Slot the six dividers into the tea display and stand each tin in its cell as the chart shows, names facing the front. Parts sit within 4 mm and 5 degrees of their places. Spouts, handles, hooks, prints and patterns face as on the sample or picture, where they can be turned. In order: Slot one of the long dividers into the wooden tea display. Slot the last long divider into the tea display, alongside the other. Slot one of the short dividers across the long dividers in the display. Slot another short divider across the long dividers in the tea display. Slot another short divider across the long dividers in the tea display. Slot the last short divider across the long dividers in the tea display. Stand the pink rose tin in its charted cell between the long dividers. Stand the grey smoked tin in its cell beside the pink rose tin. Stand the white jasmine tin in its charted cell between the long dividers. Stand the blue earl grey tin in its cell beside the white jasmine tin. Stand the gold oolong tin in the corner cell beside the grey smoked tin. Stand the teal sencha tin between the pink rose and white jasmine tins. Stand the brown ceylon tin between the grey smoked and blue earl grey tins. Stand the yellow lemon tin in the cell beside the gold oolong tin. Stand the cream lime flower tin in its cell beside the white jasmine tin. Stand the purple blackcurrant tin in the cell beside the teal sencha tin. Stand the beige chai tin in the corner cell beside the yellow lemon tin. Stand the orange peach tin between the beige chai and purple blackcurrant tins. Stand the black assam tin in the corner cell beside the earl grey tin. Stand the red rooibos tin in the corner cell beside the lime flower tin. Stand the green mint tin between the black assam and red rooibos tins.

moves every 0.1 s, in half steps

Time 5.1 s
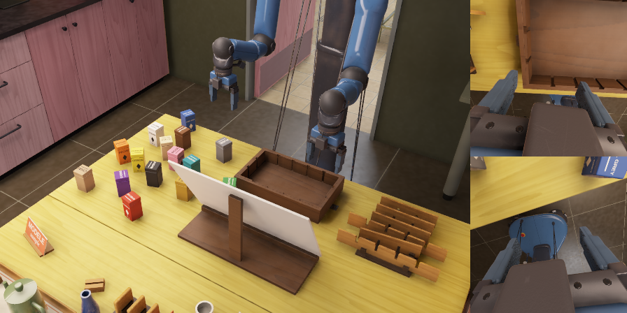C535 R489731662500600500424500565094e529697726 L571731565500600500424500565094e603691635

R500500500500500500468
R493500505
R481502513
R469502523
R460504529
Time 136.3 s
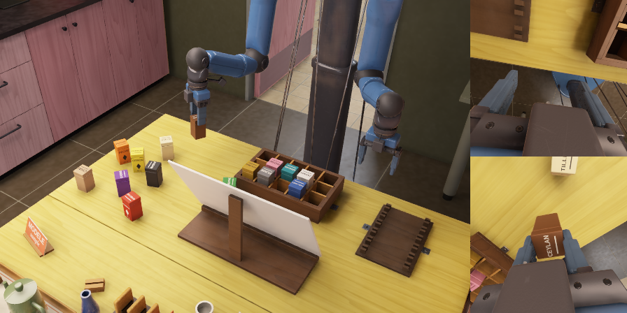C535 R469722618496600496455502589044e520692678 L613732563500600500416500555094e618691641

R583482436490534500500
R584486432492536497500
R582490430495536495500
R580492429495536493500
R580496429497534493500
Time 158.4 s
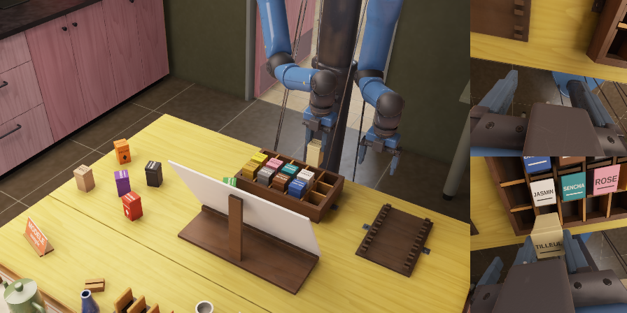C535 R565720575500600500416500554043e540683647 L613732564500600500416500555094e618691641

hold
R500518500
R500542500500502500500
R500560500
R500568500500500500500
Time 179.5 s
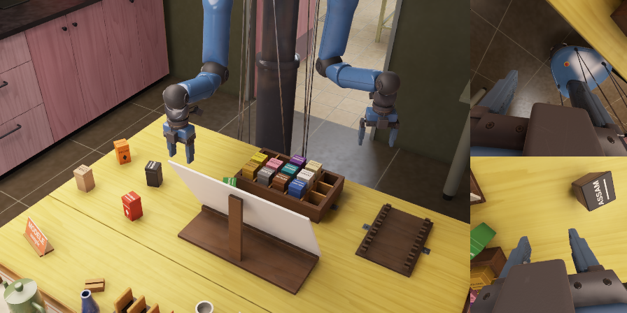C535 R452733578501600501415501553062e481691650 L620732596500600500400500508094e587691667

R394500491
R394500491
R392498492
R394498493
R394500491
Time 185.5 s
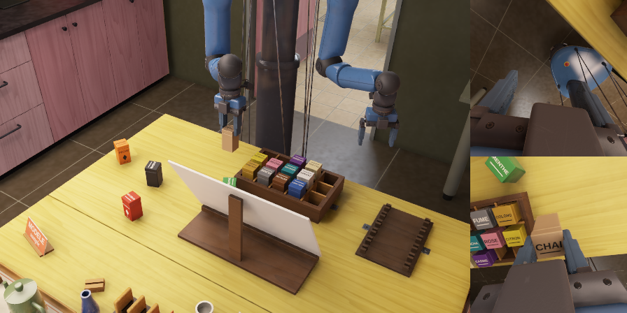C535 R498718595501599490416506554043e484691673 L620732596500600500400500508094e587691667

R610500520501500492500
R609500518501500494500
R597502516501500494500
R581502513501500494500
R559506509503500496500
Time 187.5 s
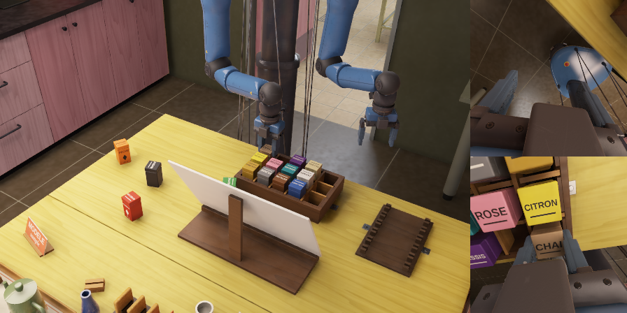C535 R528742598500600500416500554043e484692664 L620732596500600500400500508094e587691667

hold
hold
hold
hold
hold
R500488500
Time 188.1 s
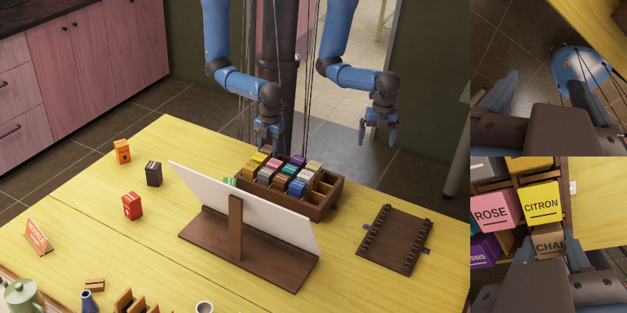C535 R528742598500600500416500554047e484692664 L620732596500600500400500508094e587691667

R500476500
R500466500
R496460501500502500515
R471468503500504500500
R442480506500506500500
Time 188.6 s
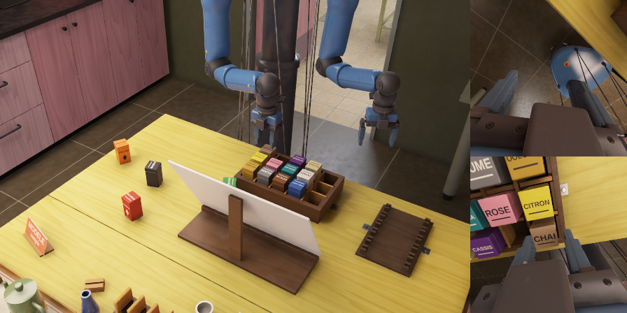C535 R524733599500600500417500556049e484692665 L620732596500600500400500508094e587691667

R419492507500510500500
R405498509500510500500
R399500510500510500500
R397500509500512502500
R397500509500512502500
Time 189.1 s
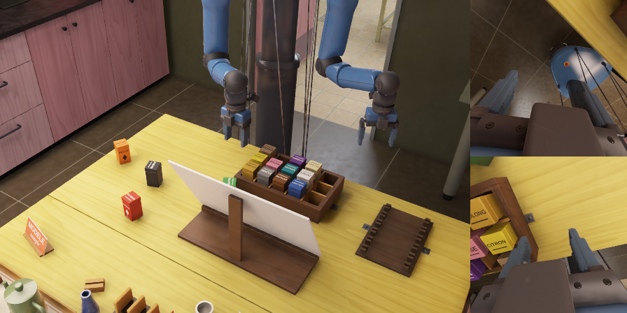C535 R497733601501600500423501564062e482691677 L620732596500600500400500508094e587691667

R397500507500512502500
R397500509502512502500
R395500509500510502500
R395502509500510502500
R395502509500512502500
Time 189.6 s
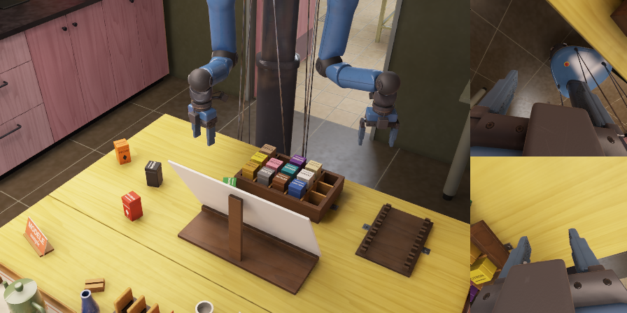C535 R469733605501600500431501572062e490690680 L620732596500600500400500508094e587691667

R395500507500512502500
R395500507502512502500
R395500509502510502500
R393500509502510502500
R393500507500512502500
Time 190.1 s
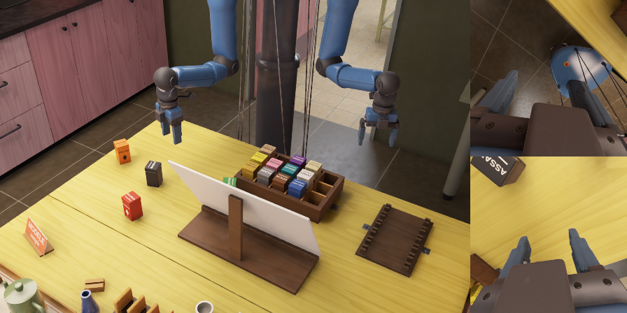C535 R441733608501600500439501579062e491692669 L620732596500600500400500508094e587691667

R395498507500512502500
R395498509502512502500
R393500509502512502500
R395500507500510502500
R399500506500510502500
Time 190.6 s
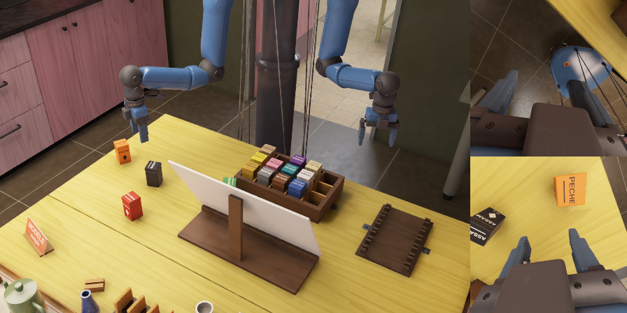C535 R416733610501600500447501585062e478692656 L620732596500600500400500508094e587691667

R411498506502510502500
R426500507502508502500
R446506504500506502500
R465510502500504502500
R484506501
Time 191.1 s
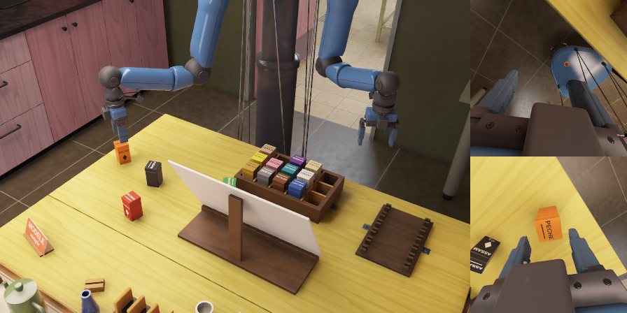C535 R398734612500600500453500588062e466689651 L620732596500600500400500508094e587691667

hold
R500500500
hold
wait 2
R500522500500502500500
R500544498
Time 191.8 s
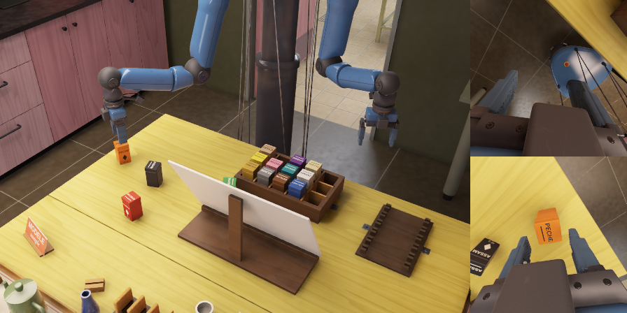C535 R397736612500600500453500588062e466689651 L620732596500600500400500508094e587691667

R500548498
R500540500
R500524500
hold
hold
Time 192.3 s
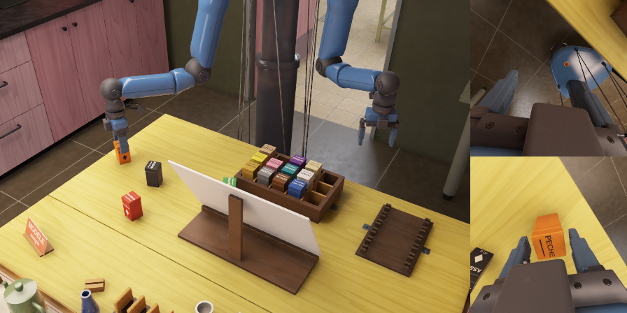C535 R397745612500600500453500589062e467690651 L620732596500600500400500508094e587691667

R500498500500500500497
hold
hold
hold
hold
R500500502500500500497
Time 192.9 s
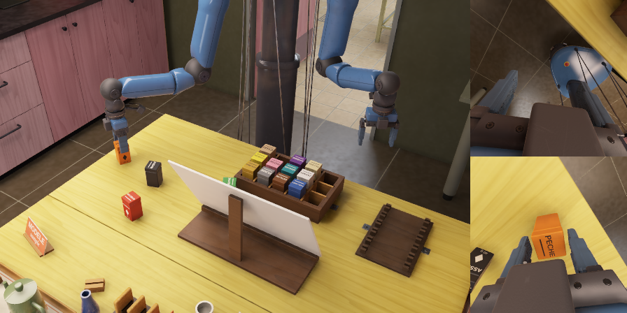C535 R397745612500600500453500589056e467690651 L620732596500600500400500508094e587691667

hold
R500500500500500500497
hold
R500498500500500500497
hold
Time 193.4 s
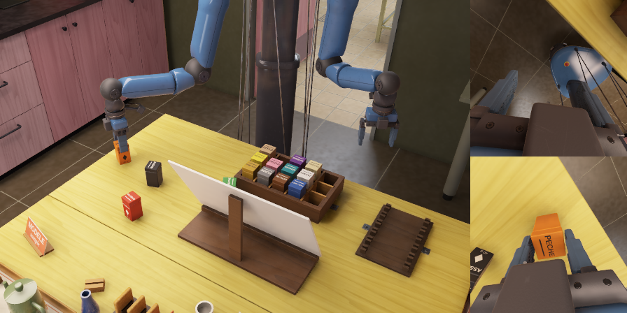C535 R397745612500600500453500589050e467690651 L620732596500600500400500508094e587691667

R500500500500500500497
hold
R500500500500500500497
hold
R500498500500500500497
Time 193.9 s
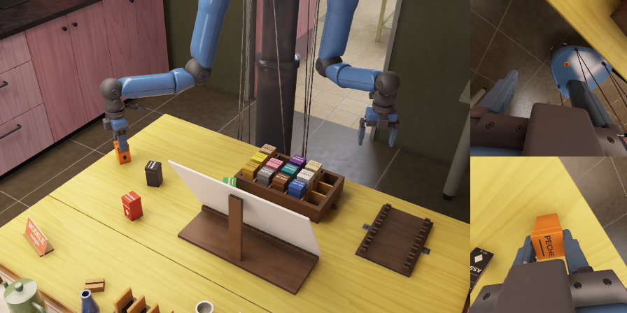C535 R397745612500600500453500589044e467690651 L620732596500600500400500508094e587691667

hold
hold
R500496500
R502482500500496500500
R504466501500490500500
R514450499500482500500
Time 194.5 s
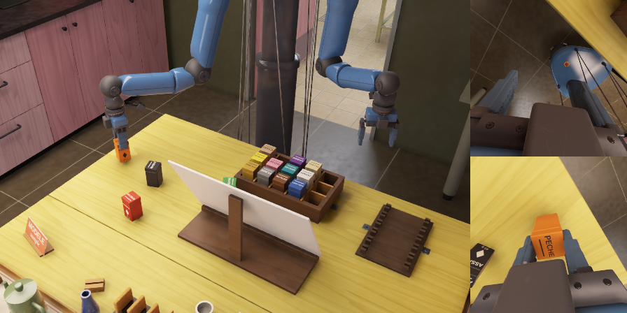C535 R398741612500600500450500587044e467690651 L620732596500600500400500508094e587691667

R527438497500476500500
R548434495500470500500
R565440492500466500500
R577452492497464504500
R585464493495466507500
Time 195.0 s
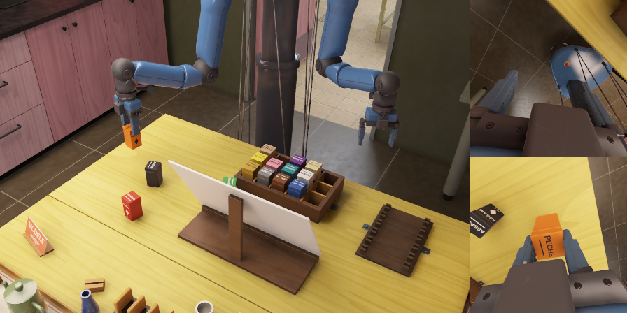C535 R411725610498600499428499569044e475691654 L620732596500600500400500508094e587691667

R591472494493466507500
R591478492495464507500
R591484492495464505500
R593486491497464504500
R594490489498464502500
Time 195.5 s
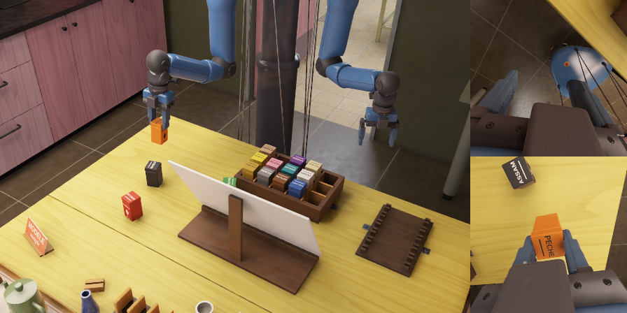C535 R436719607493600493409496541044e490692666 L620732596500600500400500508094e587691667

R592494488498464500500
R592496488500464498500
R592496488500464498500
R592498487500464498500
R592500487500464498500
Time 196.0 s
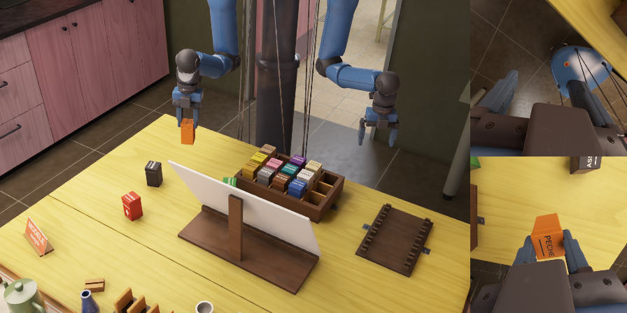C535 R462718604495599491400496508044e492691677 L620732596500600500400500508094e587691667

R592502487500464498500
R592502487500464498500
R592500487501464496500
R592500487501464496500
R592500485498464498500
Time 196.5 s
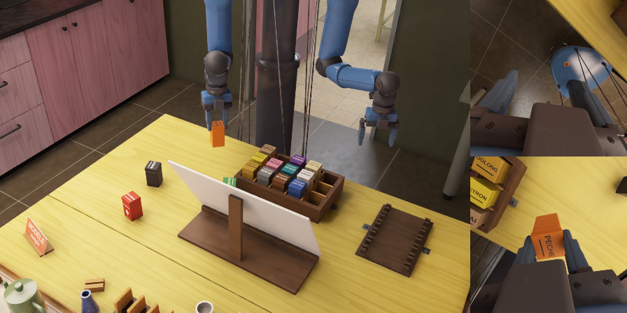C535 R484718601499600491403497477044e485691679 L620732596500600500400500508094e587691667

R592500487498464498500
R592500487498464498500
R594500485498464498500
R594502485498464498500
R594502485498464498500
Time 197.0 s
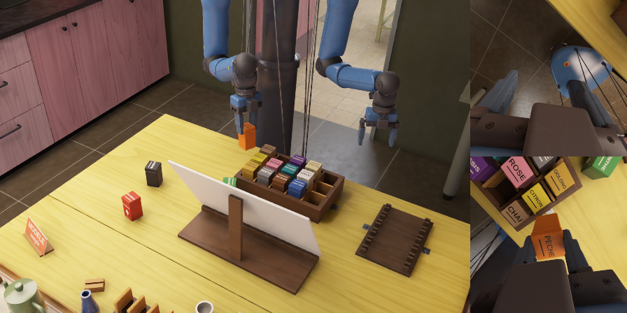C535 R509718597503599490416497446044e482692670 L620732596500600500400500508094e587691667

R594500487498464500500
R592500487500464500500
R584500487500468500500
R574500487500474500500
R555504490502480500500
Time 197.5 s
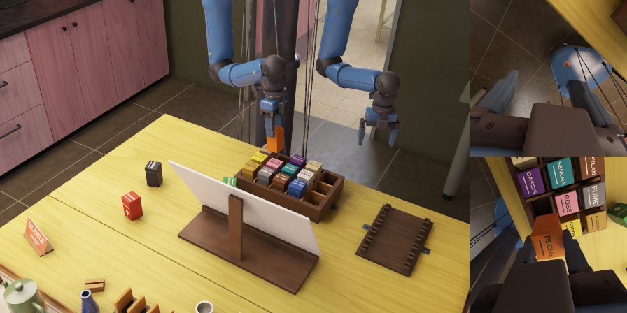C535 R535718593506599491439496421044e489692658 L620732596500600500400500508094e587691667

R536508492502486500500
R517506495502492500500
R504500499
hold
hold
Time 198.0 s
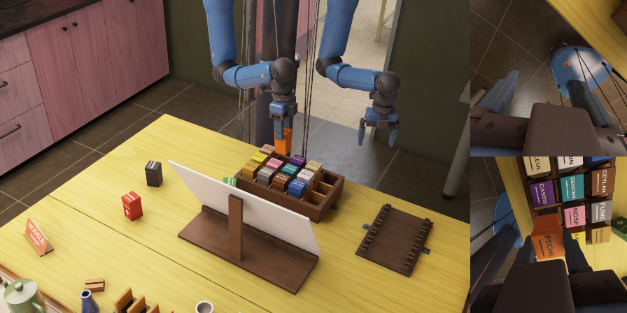C535 R539719591506600493445497416044e491692654 L620732596500600500400500508094e587691667

R503518496505500505500
R503540492510500510500
R503560492511500508500
R503568494507500505500
R500566500
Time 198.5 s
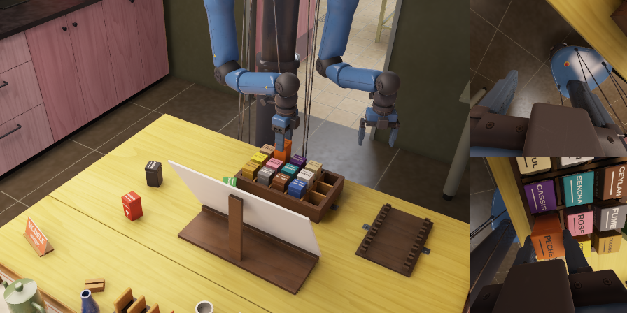C535 R540730590500600499445500416044e493691652 L620732596500600500400500508094e587691667

R500556502
R500542502
R500528502500500500503
R500516500
hold
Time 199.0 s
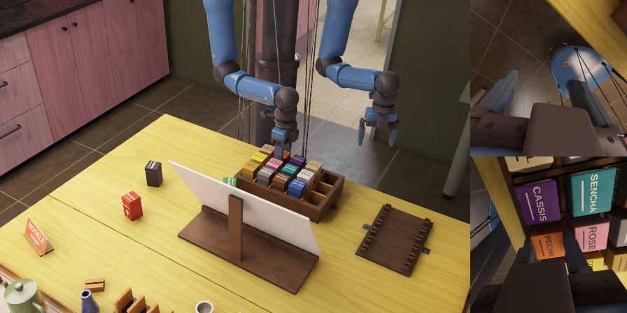C535 R540742590499600500445500416044e492692653 L620732596500600500400500508094e587691667

R500502498
hold
hold
hold
hold
hold
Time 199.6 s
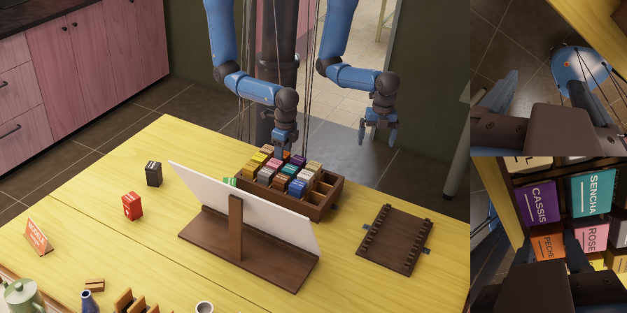C535 R540742590499600500445500416047e492692653 L620732596500600500400500508094e587691667

R500488500
R500476500
R500464500
R496458499500502500515
R470466497500510500500
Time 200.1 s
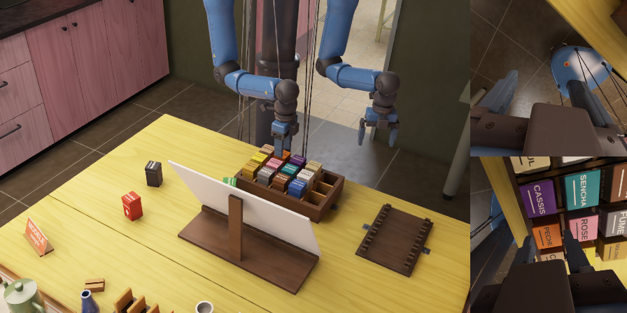C535 R539734590500600500444500417047e493691653 L620732596500600500400500508094e587691667

R442480495500520500500
R418492493500528500500
R402498490500532500500
R397500487500532500500
R397500487500532500500
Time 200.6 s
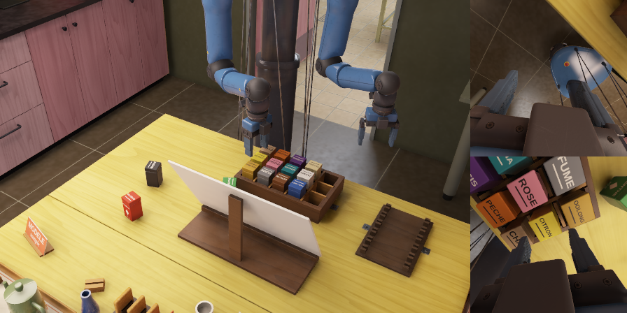C535 R514733588501600500424501435062e487692659 L620732596500600500400500508094e587691667

R396500489500534502500
R397500487500534502500
R397500487500534502500
R395500487500534502500
R395500487500534502500
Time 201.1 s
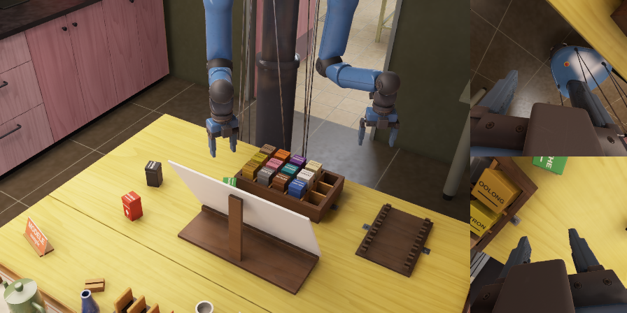C535 R486733585501600500407501463062e486692663 L620732596500600500400500508094e587691667

R393500486500532502500
R395500487500532502500
R395500487500534502500
R395500487500534502500
R395500487500534502500
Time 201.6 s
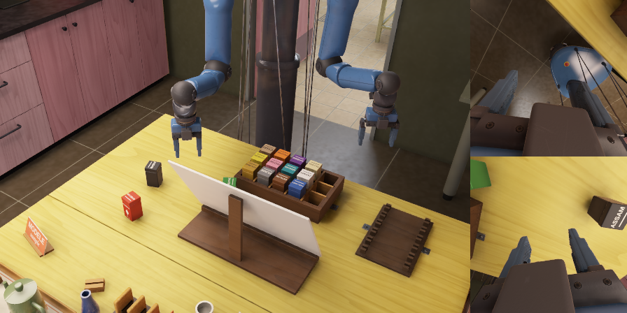C535 R460733582501600500400501491062e484692657 L620732596500600500400500508094e587691667

R395500487500534502500
R399500487502532502500
R409500487502528502500
R425502490500524502500
R444506494500518500500
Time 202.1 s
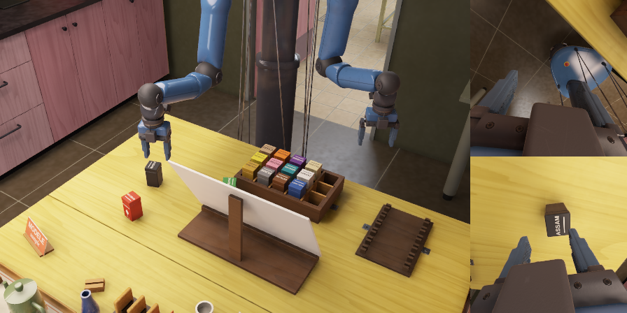C535 R435733580500600500402500519062e476690646 L620732596500600500400500508094e587691667

R464510495500512500500
R482508497500508502500
hold
hold
hold
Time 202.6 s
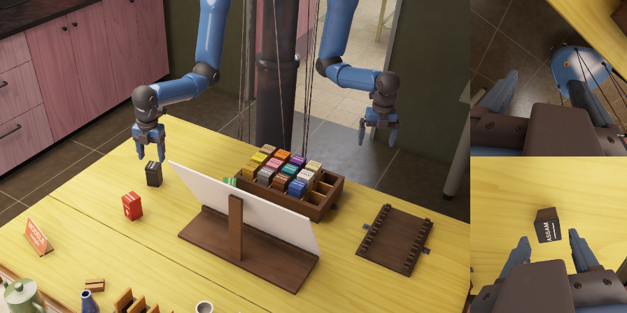C535 R430735579500600500403500525062e474690644 L620732596500600500400500508094e587691667

hold
R500522500
R502542498
R502548500
R500540500
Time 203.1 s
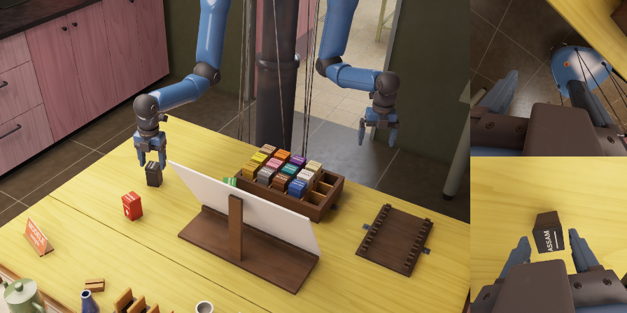C535 R430743579500600500403500525062e474690645 L620732596500600500400500508094e587691667

R500524500
hold
hold
R500498500500502500460
R500498500500502500460
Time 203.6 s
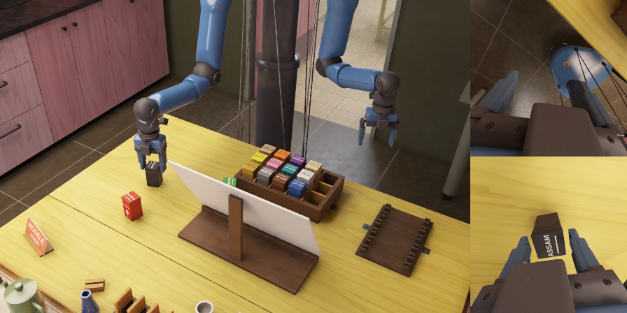C535 R430745579500600500403500526059e475690645 L620732596500600500400500508094e587691667

R500498500500500500460
R500500500500500500460
R500500500500500500490
R500500500500500500490
R500498500500500500490
R502482500500504500500
R504462499500510500500
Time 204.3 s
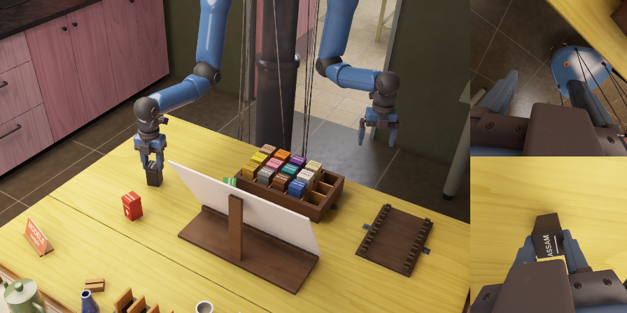C535 R430743579500600500404500527043e475690645 L620732596500600500400500508094e587691667

R515444497500518500500
R532434494500526500500
R554434486500534500500
R573440481500536500500
R585452481496536501500
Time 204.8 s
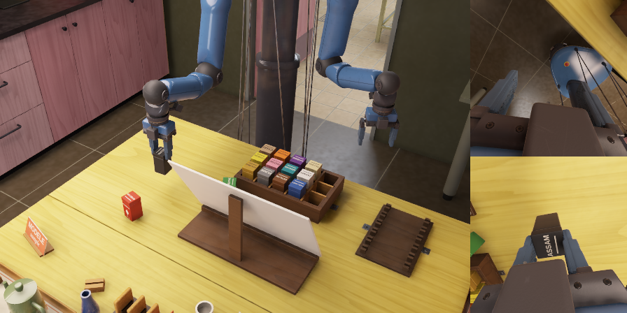C535 R441727576499600500414499551043e477690644 L620732596500600500400500508094e587691667

R591464482490536500500
R593474483488536500500
R593480481490536498500
R596484477493538495500
R598488475495538493500
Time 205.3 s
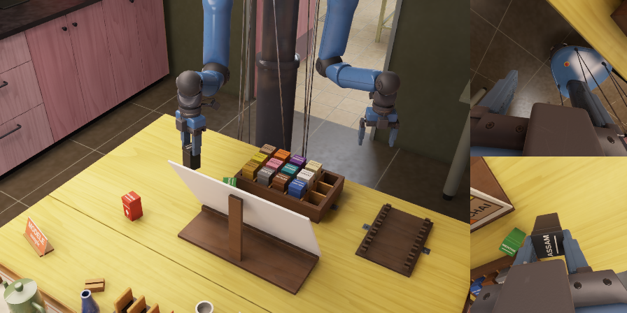C535 R467720570498600492437505577043e483691647 L620732596500600500400500508094e587691667

R598492473497538493500
R597494473497538493500
R597496473499536494500
R599498472501536492500
R599498472503538492500
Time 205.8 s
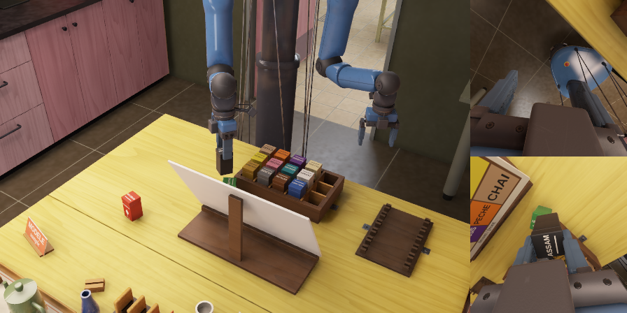C535 R493718563500600492468508594043e487690641 L620732596500600500400500508094e587691667

R599500472505538495500
R599500470507538497500
R600498468507538497500
R597498469508536499500
R597498471508536499500
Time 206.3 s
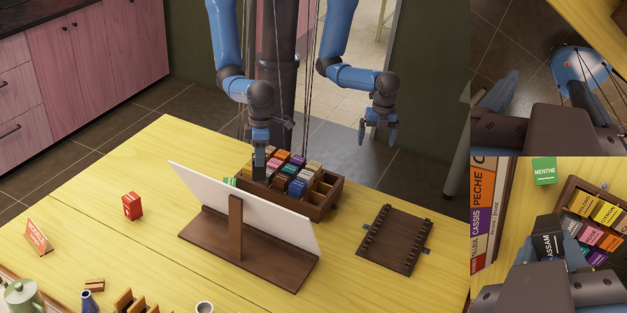C535 R520718554500600498503502600043e497685627 L620732596500600500400500508094e587691667

R597498471504538499500
R599498472500538500500
R600498474500538500500
R598498475500538498500
R588498478498534498500
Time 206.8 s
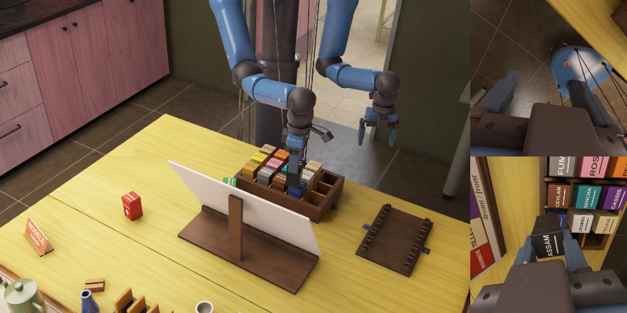C535 R547718546500600501538499592043e511675615 L620732596500600500400500508094e587691667

R575500479498528500500
R554504484498522500500
R534506490500516500500
R517504497500508498500
R504500499
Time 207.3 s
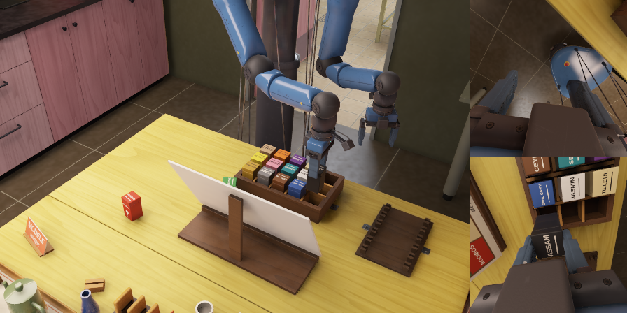C535 R561720542500600501554500584043e518668610 L620732596500600500400500508094e587691667

hold
hold
R498518500
R500542500
R500558500
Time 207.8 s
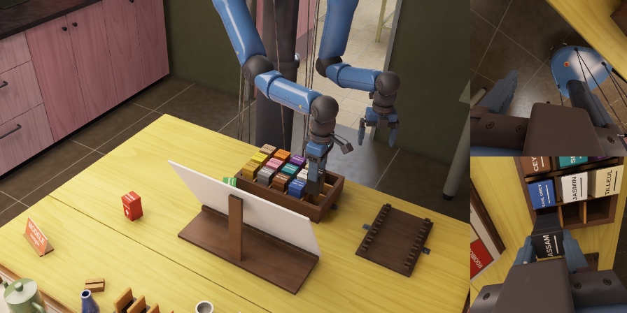C535 R561724542500600501554499584043e518668610 L620732596500600500400500508094e587691667

R500566500
R500564500
R500554500
R500540500
R500528500498502500510
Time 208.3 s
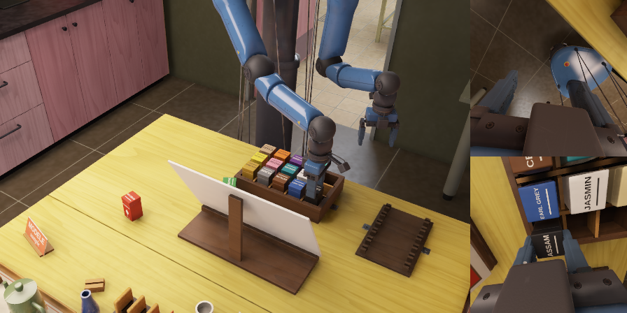C535 R561739542500600501554499584043e519667609 L620732596500600500400500508094e587691667

R500514500500502500504
R500506502500500500500
hold
hold
hold
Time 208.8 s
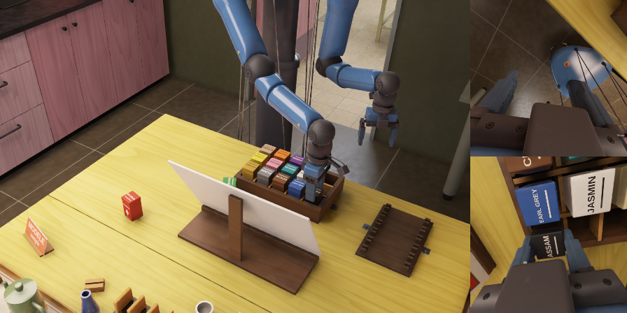C535 R561742542500600500555500584047e519667608 L620732596500600500400500508094e587691667

hold
hold
R500488500
R500476500
R498464500
R494456501500500500515
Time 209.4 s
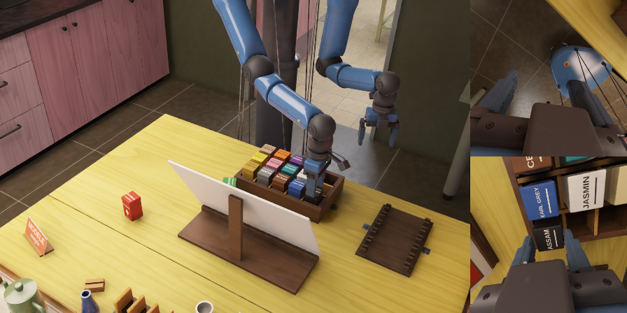C535 R561736542501600500555500584047e518668609 L620732596500600500400500508094e587691667

R473454503
R448460507500502500500
R421476512502504502500
R400490514502506502500
R390498520500506500500
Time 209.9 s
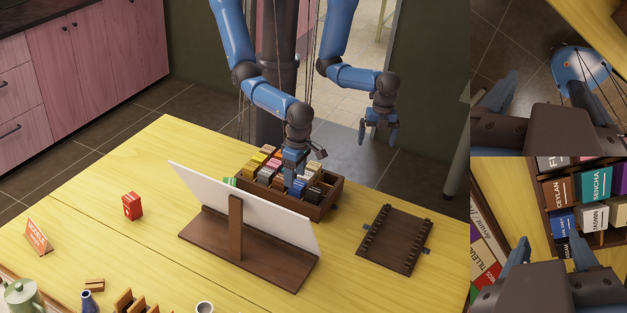C535 R544729544500600500557500582062e509676616 L620732596500600500400500508094e587691667

R392500523500504500500
R394500525502504500500
R393500527502504500500
R393502527500504502500
R393502527500504502500
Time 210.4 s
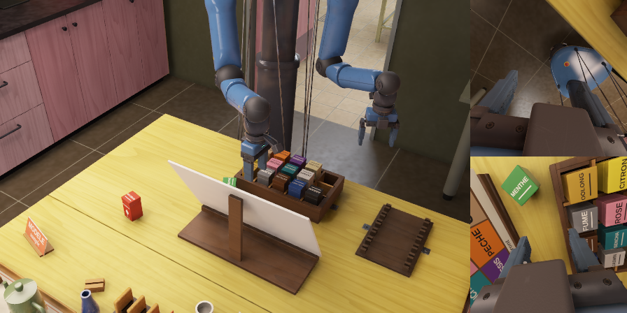C535 R512729552500600500561500579062e495685628 L620732596500600500400500508094e587691667

R393500527500506502500
R392500525
R392500521502504500500
R391500516502504500500
R390500510500506502500
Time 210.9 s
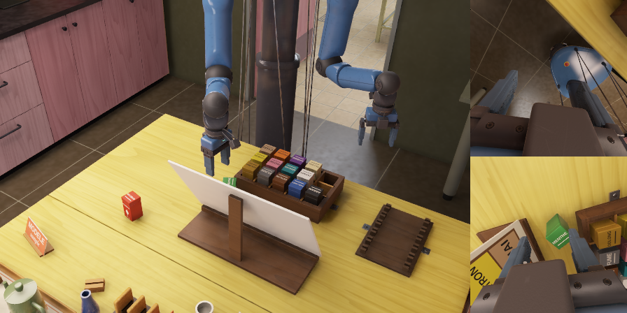C535 R482729559501600500564500577062e485688636 L620732596500600500400500508094e587691667

R391500506500506502500
R392500500
R391500494500504502500
R391500484500506502500
R393500474
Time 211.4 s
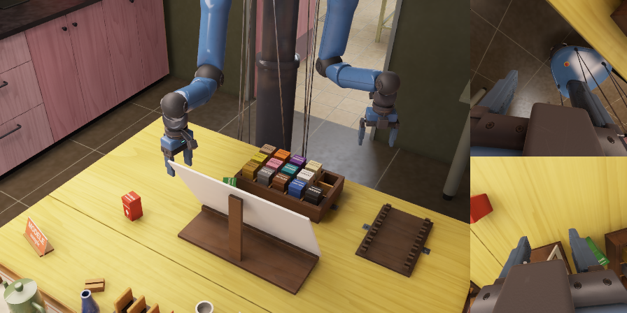C535 R452729558500600500568500574062e477687633 L620732596500600500400500508094e587691667

R396498467500504500500
R398498457500506500500
R404500450
R411500445500504502500
R425506445500504502500
